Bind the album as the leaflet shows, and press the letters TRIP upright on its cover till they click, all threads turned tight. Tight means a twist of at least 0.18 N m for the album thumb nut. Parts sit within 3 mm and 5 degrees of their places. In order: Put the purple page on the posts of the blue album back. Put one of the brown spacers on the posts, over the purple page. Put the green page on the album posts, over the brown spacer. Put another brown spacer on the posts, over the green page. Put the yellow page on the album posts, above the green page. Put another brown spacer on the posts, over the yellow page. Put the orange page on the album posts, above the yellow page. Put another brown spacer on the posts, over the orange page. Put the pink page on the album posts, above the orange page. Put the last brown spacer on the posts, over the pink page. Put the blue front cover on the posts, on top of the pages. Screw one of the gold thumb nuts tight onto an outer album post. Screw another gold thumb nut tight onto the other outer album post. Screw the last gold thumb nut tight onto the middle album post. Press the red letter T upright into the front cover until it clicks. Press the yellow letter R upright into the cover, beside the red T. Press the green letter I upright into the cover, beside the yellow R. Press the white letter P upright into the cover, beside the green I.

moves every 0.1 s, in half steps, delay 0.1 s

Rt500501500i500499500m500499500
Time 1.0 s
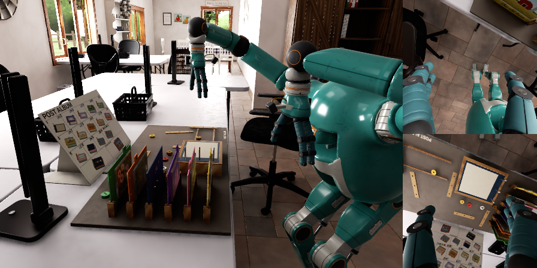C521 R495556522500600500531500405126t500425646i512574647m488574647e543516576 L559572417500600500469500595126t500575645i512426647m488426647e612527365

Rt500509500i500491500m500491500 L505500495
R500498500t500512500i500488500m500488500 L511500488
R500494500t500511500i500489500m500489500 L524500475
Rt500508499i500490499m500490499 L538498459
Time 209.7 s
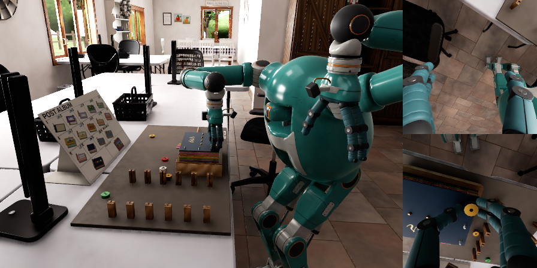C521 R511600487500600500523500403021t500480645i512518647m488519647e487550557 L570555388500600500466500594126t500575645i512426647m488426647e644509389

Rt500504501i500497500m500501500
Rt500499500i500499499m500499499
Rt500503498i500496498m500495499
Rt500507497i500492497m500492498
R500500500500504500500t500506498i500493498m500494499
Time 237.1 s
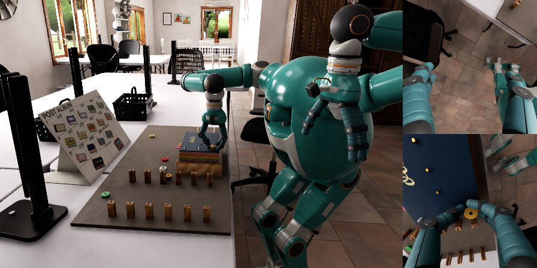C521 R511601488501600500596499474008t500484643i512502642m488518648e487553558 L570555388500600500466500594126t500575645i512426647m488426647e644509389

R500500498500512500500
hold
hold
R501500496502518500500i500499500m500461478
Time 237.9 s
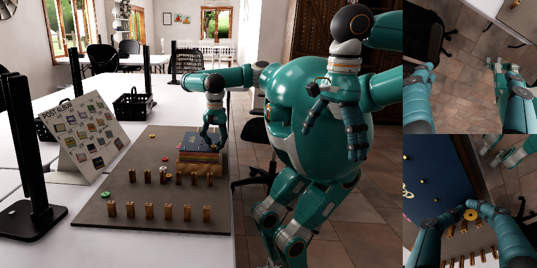C521 R512601489501600501590500455006t500486643i512501642m488518647e487554558 L570555389500600500466500594126t500575645i512426647m488426647e644509389

hold
R498500498500500500500i500498498
hold
R498500498t500525487i500498499m500462479
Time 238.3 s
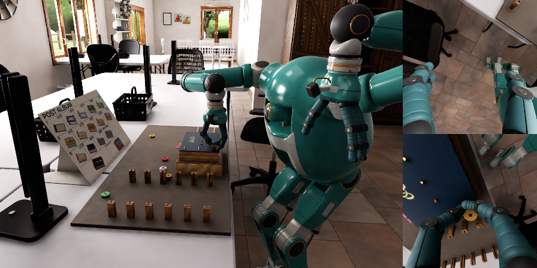C521 R512601489501600501589499455003t500486643i512495637m488517647e487554558 L570555388500600500466500594126t500575645i512426647m488426647e644509389

hold
R500500500500500500500
hold
R498500498
hold
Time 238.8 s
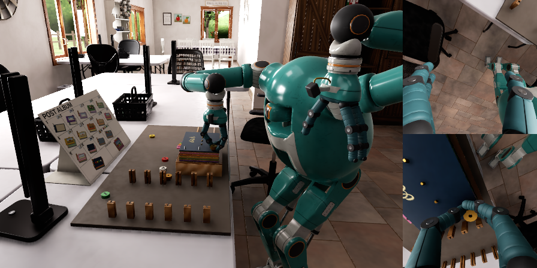C521 R513601489502600501589499455002t500487643i512495638m488517647e487554558 L570555388500600500466500594126t500575645i512426647m488426647e644509389

R500500500500500500500
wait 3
Rt500519491i500497499m500469485
Rt500507497i500499499m500487495
Rt500499500i500501500m500501500
Rt500498500i500502500m500502500
Rt500497500i500504501m500503500
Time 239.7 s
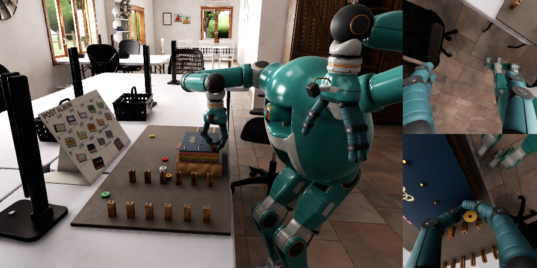C521 R513601489502600501589499455004t500486643i512495638m488518648e487554558 L570555388500600500466500594126t500575645i512426647m488426647e644509389

Rt500496500i500505501m500503500
Rt500487501i500520505m500509499
Rt500485502i500523507m500510499
Rt500491502i500522506m500506499
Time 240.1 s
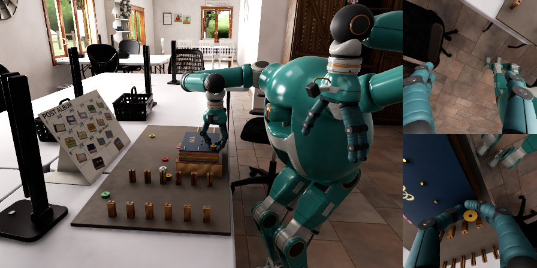C521 R513601489502600501589499455020t500478644i512506641m488524647e487554558 L570555388500600500466500594126t500575645i512426647m488426647e644509389

Rt500498501i500514504m500502500
Ri500508502m500499500
R497500495i500505501
R494498490500500502500m500499500
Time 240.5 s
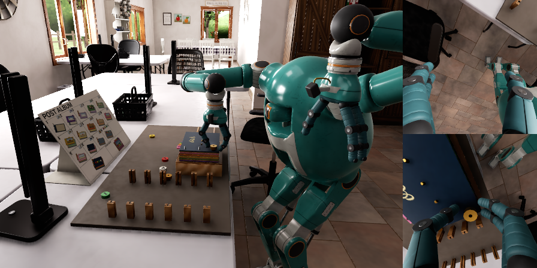C521 R513601489502600501589499455036t500472645i512524646m488527647e487554558 L570555388500600500466500594126t500575645i512426647m488426647e644509389

R495494493
R498488498
R496476499500496500500
R492468498500490500500
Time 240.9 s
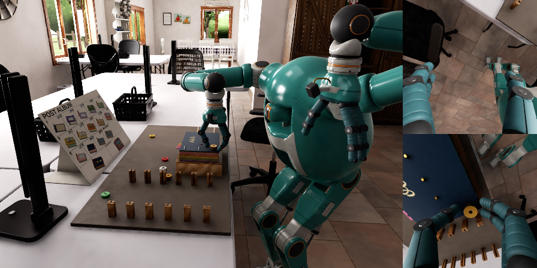C521 R512599488501600500589499455036t500473645i512526646m488527647e487552557 L570555388500600500466500594126t500575645i512426647m488426647e644509389

R485468495500476500500
R477476491500464500500e498460502
R470486489498452502500e500462502
R464494488498442502500
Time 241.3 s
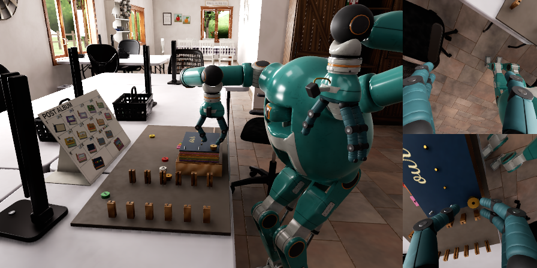C521 R508593486501600500597500475036t500473645i512526646m488527647e487545557 L570555388501600500466500594126t500575645i512426647m488426647e644509389

R462500485500438500500
R460502485500438500500
R460502485498438500500
R462502487498438502500
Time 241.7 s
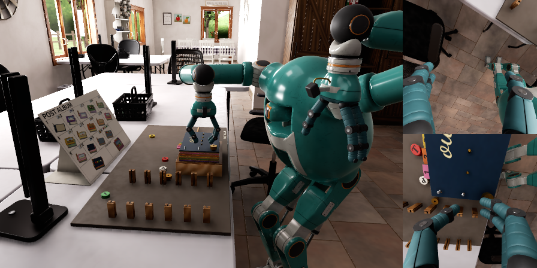C521 R499593483501600500598499520036t500473645i512526646m488527647e487546556 L570556388501600500466500594126t500575645i512426647m488426647e644509389

R462502487500436502500
R460500485500436502500
R460500485500438500500
R462502487498438500500
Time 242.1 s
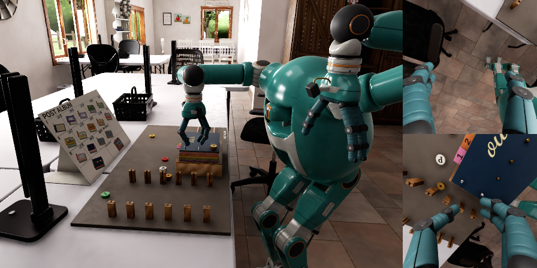C521 R491593480500600500578499562036t500473645i512526646m488527647e487546553 L570555388500600500466500594126t500575645i512426647m488426647e644509389

R462502487498438502500
R460500485500436502500
R460500485500436502500
R462504485500438502500
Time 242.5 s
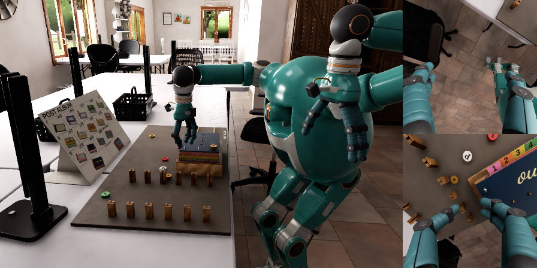C521 R483594477500600501542499591036t500473645i512526646m488527647e488545550 L570555388500600500466500594126t500575645i512426647m488426647e644509389

R462516487498440502500
R464530488498440500500
R466552488500444500500
R468566489500450502500
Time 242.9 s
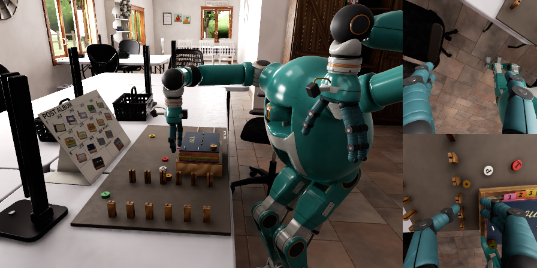C521 R474598475501600500498500600036t500473645i512526646m488527647e488548547 L570555388500600500466500594126t500575645i512426647m488426647e644509389

R477568493500462502500
R483558494500472502500
R491540496500484500500
R496522499
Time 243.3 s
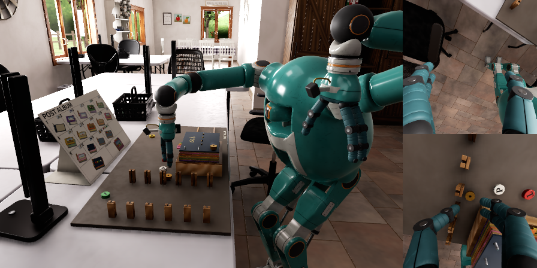C521 R470612473500600501472499596036t500473645i512526646m488527647e489554544 L570555388500600500466500594126t500575645i512426647m488426647e644509389

hold
hold
hold
R500500500
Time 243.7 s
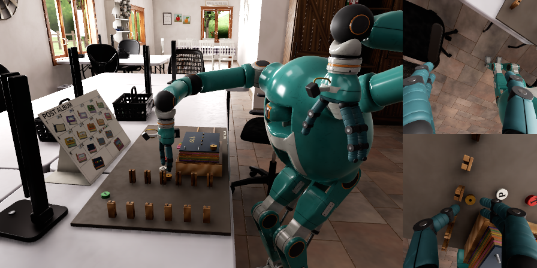C521 R469614473500600501472499596036t500473645i512526646m488527647e489554544 L570555388500600500466500594126t500575645i512426647m488426647e644509389

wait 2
R502504500
R502508500498498500500
R502516500
R500522500
R500528500
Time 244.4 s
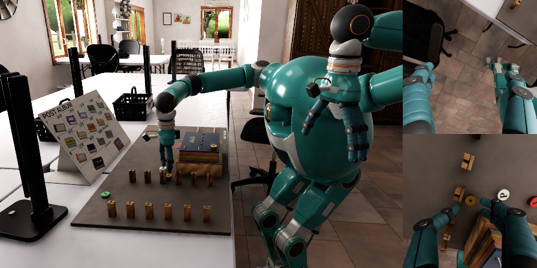C521 R470616473500600500471500596036t500473645i512526646m488527647e490556545 L570555388500600500466500594126t500575645i512426647m488426647e644509389

R500530500
R500526500
R500516500
R500506500
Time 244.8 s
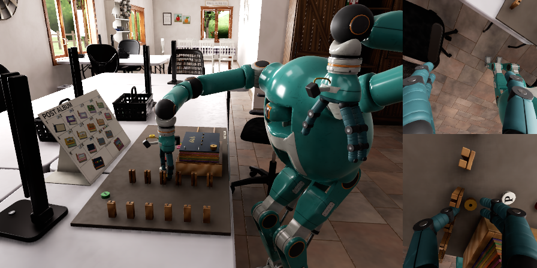C521 R470622473500600500471500596036t500473645i512526646m488527647e490559544 L570555388500600500466500594126t500575645i512426647m488426647e644509389

R500502500
hold
hold
R500502500
R500504500
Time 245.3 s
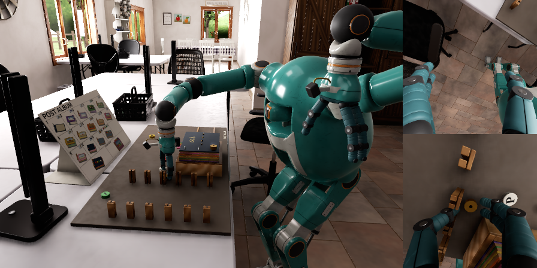C521 R470622473500600500471500596036t500473645i512526646m488527647e490559544 L570555388500600500466500594126t500575645i512426647m488426647e644509389

R500506500
R500508500
R500508500
R500508500500502502500
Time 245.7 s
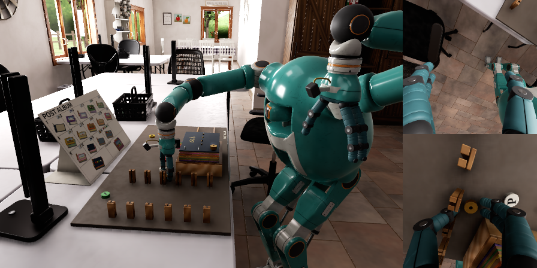C521 R470624473500600500471500596036t500473645i512526646m488527647e490560544 L570555388500600500466500594126t500575645i512426647m488426647e644509389

R500508500
R500508502500500500500
R500504500
hold
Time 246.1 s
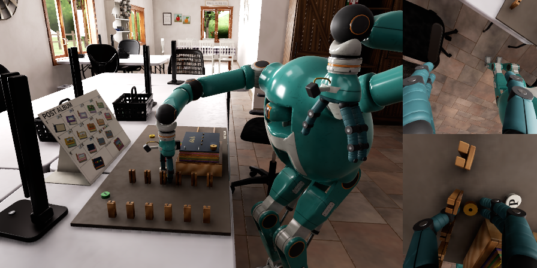C521 R470625473500600500471500596036t500473645i512526646m488527647e490560544 L570555388500600500466500594126t500575645i512426647m488426647e644509389

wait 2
Rt500504500i500496500m500495500
hold
Rt500504500m500495500
Rt500504501i500496501m500495500
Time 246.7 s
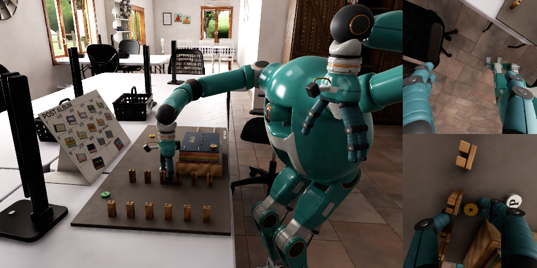C521 R470625473500600500471500596030t500476645i512523646m488523647e490560544 L570555388500600500466500594126t500575645i512426647m488426647e644509389

Rt500504501i500496501m500495500
Rt500504500i500496500m500495500
Rt500506500i500494500m500495500
Rt500506500i500494500m500495500
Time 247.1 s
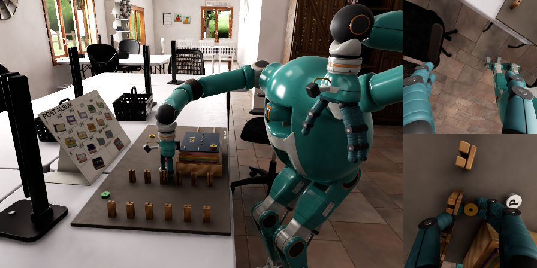C521 R470625473500600500471500596021t500480646i512519647m488518647e490560544 L570555388500600500466500594126t500575645i512426647m488426647e644509389

Ri500495500m500499500
Rt500502499i500499499m500498499
Rt500509496i500493497m500492497
Rt500517492i500487495m500486495
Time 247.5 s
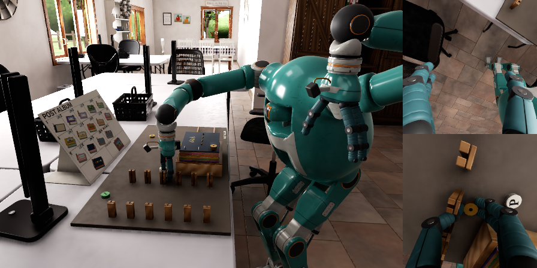C521 R470625473500600500471500596017t500482646i512517647m488517647e490560544 L570555388500600500466500594126t500575645i512426647m488426647e644509389

Rt500522489i500483493m500482493
hold
R500498500
R500494500t500520491
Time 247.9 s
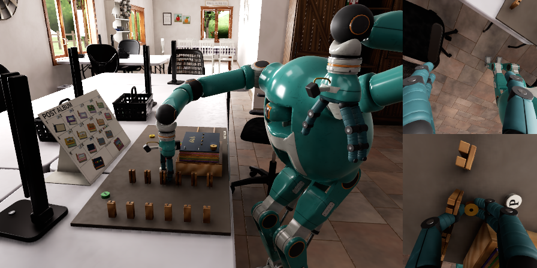C521 R470625473500600500471500596014t500485645i512515646m488516647e490560544 L570555388500600500466500594126t500575645i512426647m488426647e644509389

R500484500
R500472500
R500458500
R502444500
